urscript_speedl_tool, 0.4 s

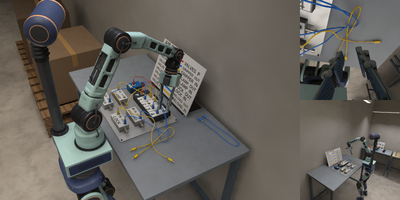R 80 954 1189, -17 93 -33, 90 1 -44, 30. Base. Camera 1161, 0 61 79, 100 -1 0

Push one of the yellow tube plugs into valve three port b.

speedl(in_tool([-0.099, 0.067, 0.127, -0.57, -0.21, -1.24]), a=5)
rq_move(200)
set_base([0.000, 0.000, 0.000])
